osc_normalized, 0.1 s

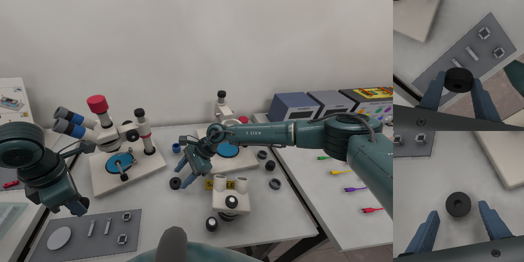R 451 6 797, -17 62 -77, 97 26 0, 60. L 339 260 894, 0 0 -100, -81 -59 0, 39. Base. Camera 113 -10 1300, 75 -9 -65, -12 -99 0

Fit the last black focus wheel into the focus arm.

[-0.005, 0.024, -0.030, 0.000, 0.000, 0.000, -0.09, 0.000, 0.000, 0.000, 0.000, 0.000, 0.000, 0.47, 0.000, 0.000, 0.000]
